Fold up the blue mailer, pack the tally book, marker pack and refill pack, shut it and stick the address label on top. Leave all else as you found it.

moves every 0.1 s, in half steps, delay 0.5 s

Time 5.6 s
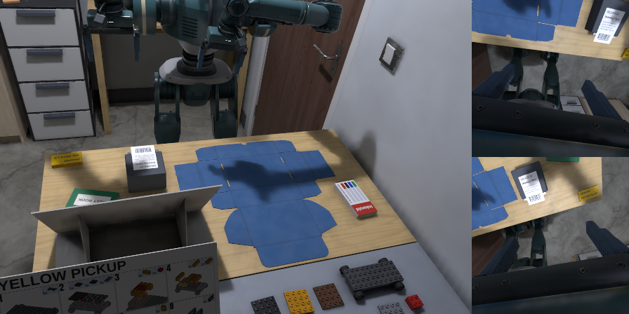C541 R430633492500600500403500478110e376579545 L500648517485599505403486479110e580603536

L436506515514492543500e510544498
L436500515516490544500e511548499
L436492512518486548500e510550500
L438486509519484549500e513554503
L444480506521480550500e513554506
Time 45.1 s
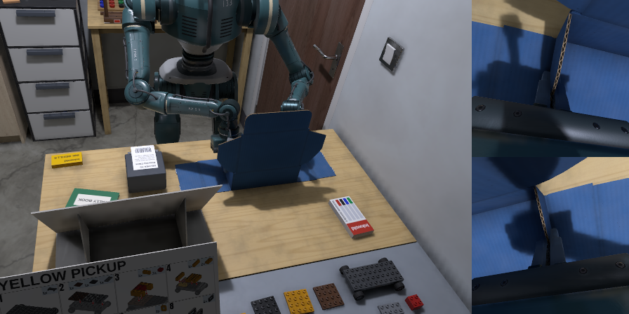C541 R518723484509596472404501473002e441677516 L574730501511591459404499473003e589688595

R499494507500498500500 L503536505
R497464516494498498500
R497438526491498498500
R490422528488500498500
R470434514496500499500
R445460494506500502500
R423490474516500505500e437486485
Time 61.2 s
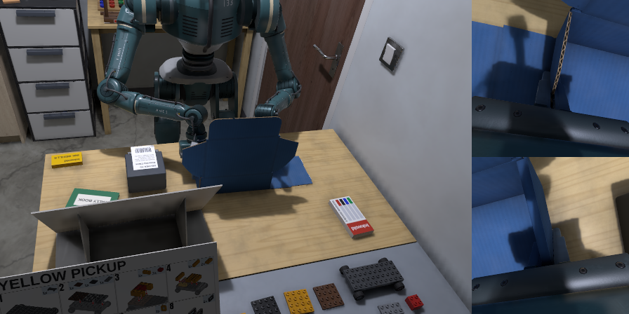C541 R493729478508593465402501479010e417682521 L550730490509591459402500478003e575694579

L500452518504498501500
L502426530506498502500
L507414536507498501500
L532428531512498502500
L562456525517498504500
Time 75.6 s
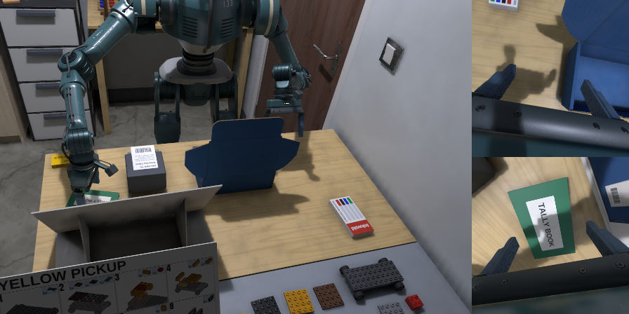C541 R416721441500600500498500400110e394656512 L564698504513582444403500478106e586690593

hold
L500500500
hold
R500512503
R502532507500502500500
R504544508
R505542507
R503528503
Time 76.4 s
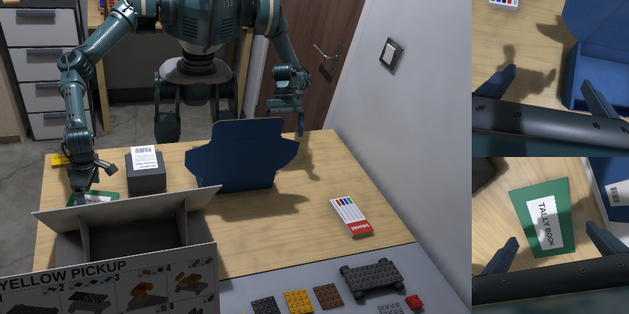C541 R416721441500600500498500400110e394655512 L564698505513582444403501478106e586690593

R500514503
hold
hold
R500500500500500500465
hold
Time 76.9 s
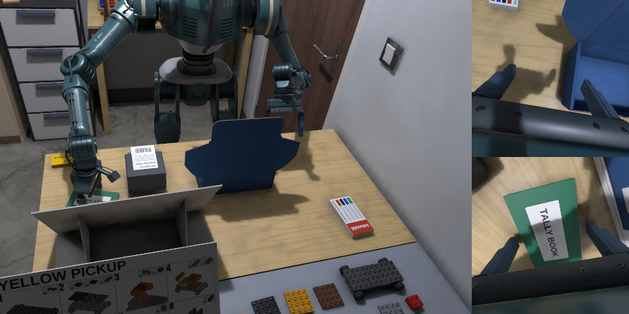C541 R417729442500600500497500400110e395658513 L564698505513582444403501478106e586690593

hold
hold
hold
hold
hold
hold
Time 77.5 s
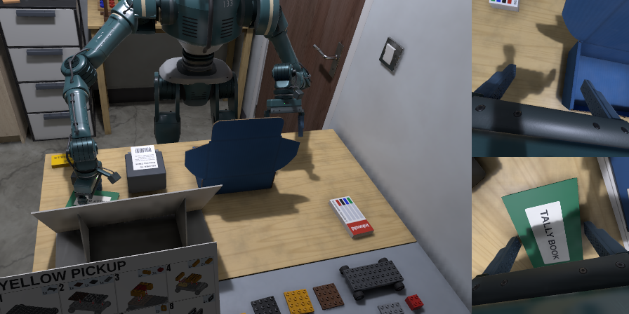C541 R417730443500600500497500400099e395659513 L564698505513582444403500478106e586690593

R500496500
R500472500
R501444498
R500416497
R503400500
R509392505
R524400515
R549424532502496501500e486472499
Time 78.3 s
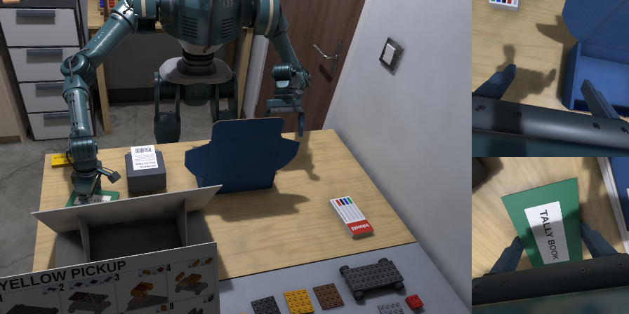C541 R417728443500600500497500400089e395659513 L564698505513582444403501478106e586690593

R571450545502494501500e493486499
R585472557501492498500
R591484559501492498500
R593488560501492498500
R593490560500492500500
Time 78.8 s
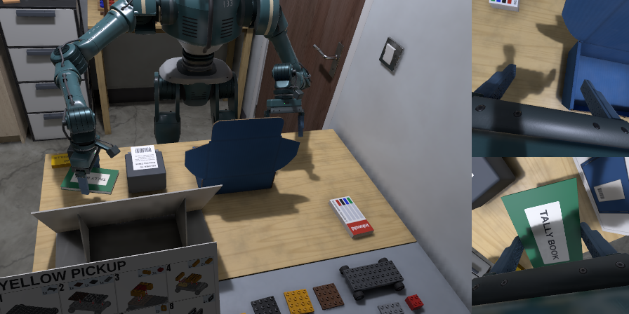C541 R419704444500600500497500400089e389650513 L564698505513582444403501478106e586690593

R590490560500492500500
R592490562501492498500
R590488560501492498500
R593488560501492498500e546504478
R593490557500492500500e550492474
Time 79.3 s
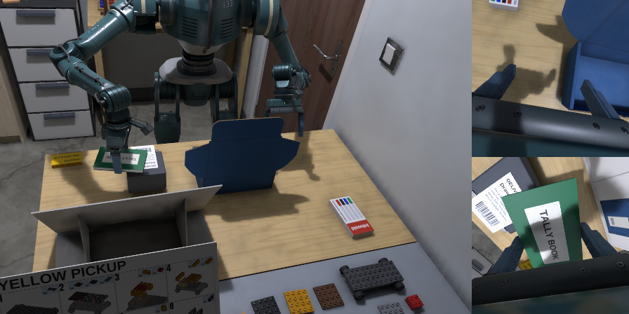C541 R440695458500600500503500400089e389650513 L564698505513582444403501478106e586691593

R595492554500492500500e560490471
R597502546500492500500e570502474
R600510535501492498500
R604520521501492498500
R605526511500492500500
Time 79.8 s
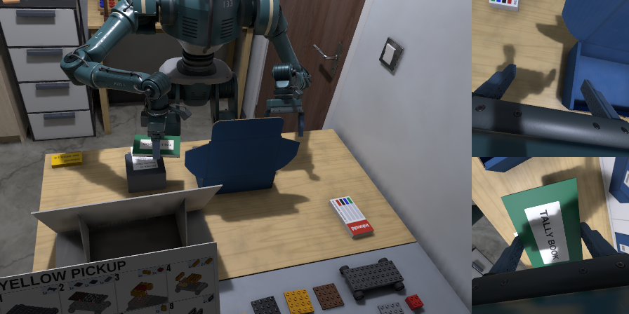C541 R464693474500600500510500401089e399653508 L564698505513582444403501478106e586691593

R603530507498492499500
R601532505498492499500
R600532504498492499500
R593528503500492500500
R573522503498494499500
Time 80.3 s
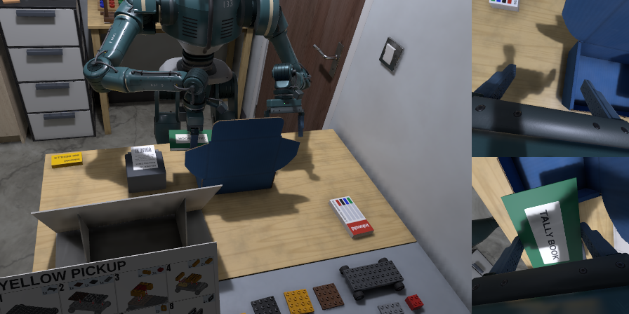C541 R489694485500600501518501402089e418654502 L564698505513582444403501478106e586691593

R553516502498496499500
R528508500
hold
hold
R498500499
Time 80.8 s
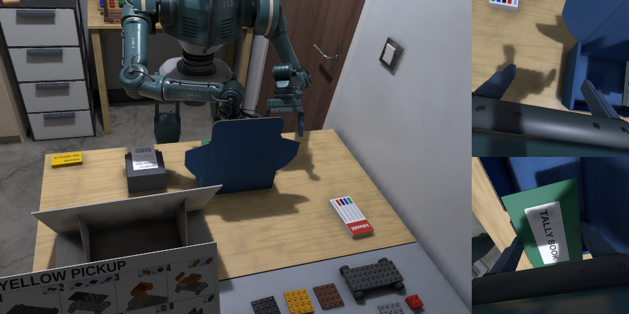C541 R516702486499600501524501403089e443656503 L564698505513582444403501478106e586691593

R500506500
R500540500
R499574502
R497594503
R499590502
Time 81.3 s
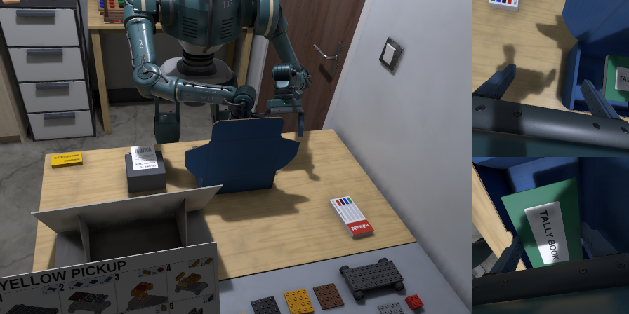C541 R523704487500600500526500404089e450656505 L564698505513582444403501478106e586691593

R499574502e506522515
R500552500
R500526500
hold
hold
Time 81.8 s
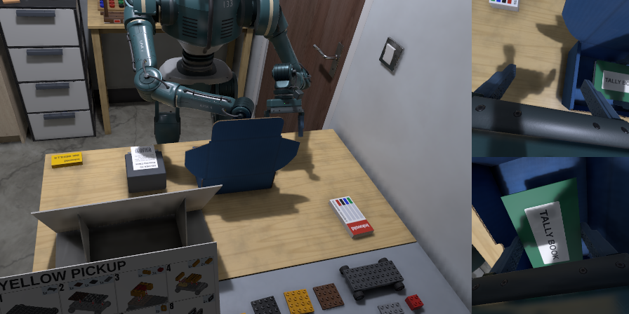C541 R523717486500600500526500403089e451661507 L564698505513582444403501478106e586691593

hold
R500500500500500500515
hold
hold
hold
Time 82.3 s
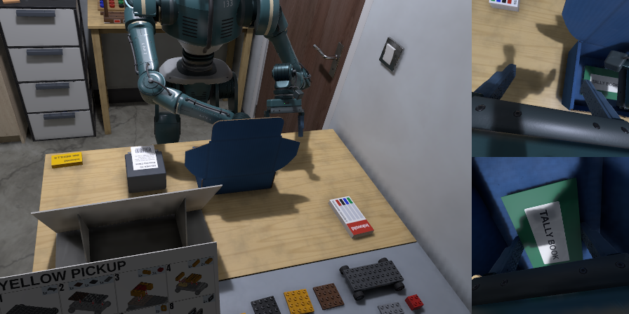C541 R523729487500600500526500403089e452665510 L564698505513582444403501478106e586690593

hold
R500498500
R500482500
R500452500
R498422499
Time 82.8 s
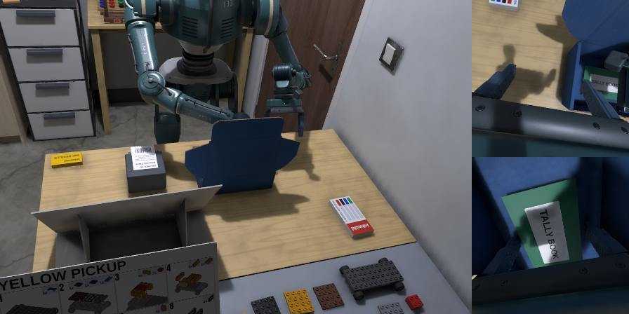C541 R523729487500600500526500403104e452665510 L564698505513582444403501478106e586690593

R494400498
R477400499
R448414501
R423438502
R411464505e412490485
R418484506
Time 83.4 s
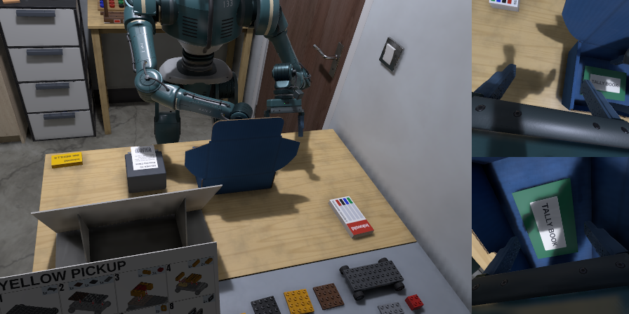C541 R522718487500600500526500403104e451662508 L564698505513582444403500478106e586690593

R436494502
R462498502
R483498502
hold
hold
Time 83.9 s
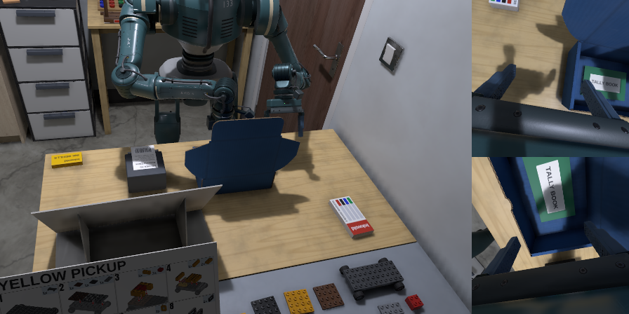C541 R506700487500600499526499403104e435656502 L564698505513582444403500478106e586691593

hold
B500500496
B499499483
B498499464
B497498448
B497497438
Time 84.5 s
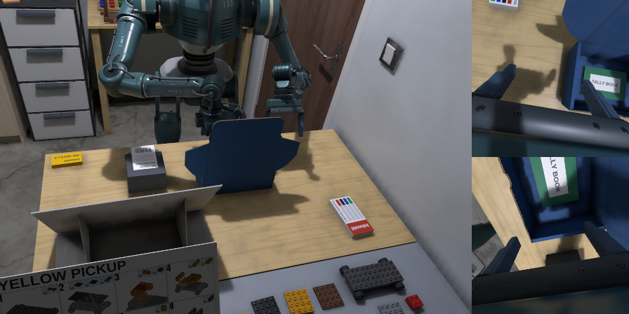C541 R499700488500600500526500403104e426656502 L564698505513582444403500478106e586691593

B496497436
B496498440
B497498451
B499499467
B500499485
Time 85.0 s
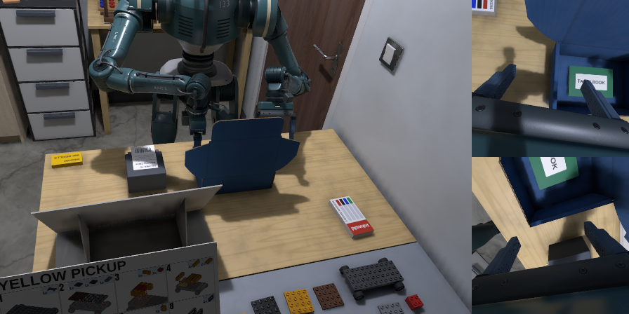C541 R486700488500600500515500401104e417656508 L552698497507582443401500489106e584691585

hold
hold
hold
hold
R470504499500496500474 L533502501502496501500
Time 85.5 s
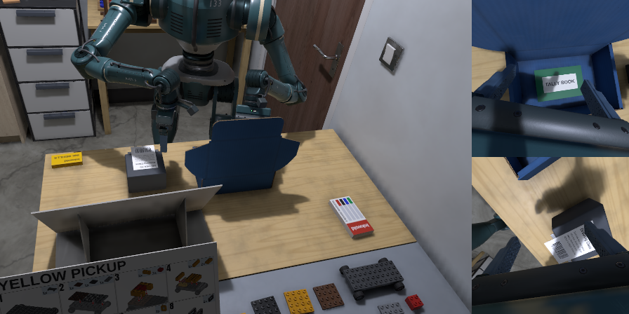C541 R465700490500600500498500400104e400656524 L532698488497582443400501506106e578691567

R440510498500492500500 L566506502504494501500
R413514496500490500500 L591508505504490501500
R402516497500488500500 L604510505506488499500
R394518497501486498500 L613510504506488499500
R393518495501486498500 L613508504504488498500
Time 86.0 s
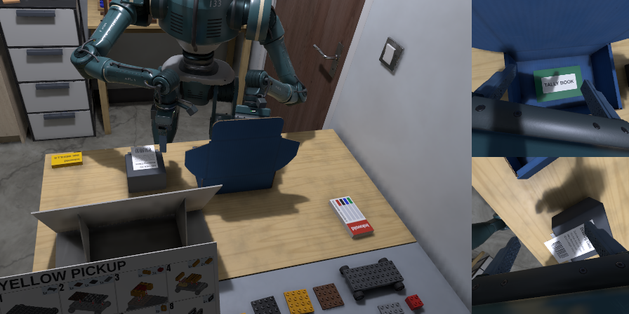C541 R465700490500600500498500400104e399656524 L532698488497582443400500506106e578691566

R393516495500488500500 L613508504503488500500
R393516495500488500500 L611510506504486498500
R393516495502486501500 L614510505506486499500
R393518495502486501500 L613510504507488498500
R394518497500488500500 L613510504510488500500
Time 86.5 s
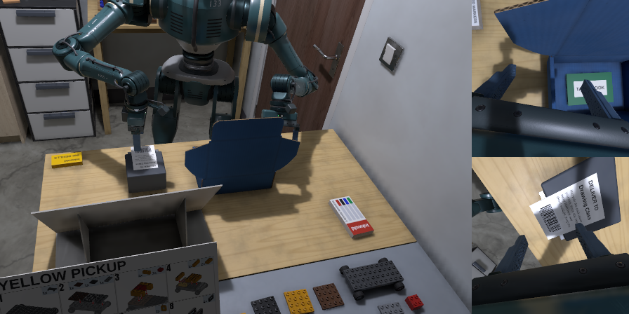C541 R441704489501600500509500400078e383656533 L558700489502584446400500497106e589684577

R394518497500488500500 L611510497512488502500
R393516495500486500500 L603514478513486503500
R396520495500486500500 L592518454516486503500
R407528497500488500500e480488525 L571520429517488504500
R424538498500492500500 L552522411516488505500
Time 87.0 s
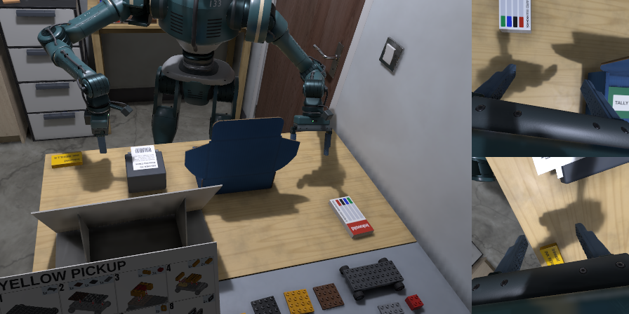C541 R413708488500600500521500402078e367653545 L587703490508587451401501486106e597678587

R454540496499494502500 L538524399515488504500
R480538499 L531524399513490503500
R496524499 L525532409512490502500
R499510502 L518540424509492502500
L509542451
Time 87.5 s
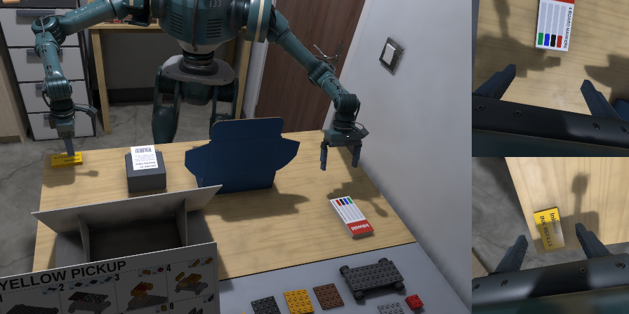C541 R387714486501600500532500405078e359649555 L611707479509593465403500475106e601671575

L503538477
L501524493500500497500
L498510496
hold
L498500499
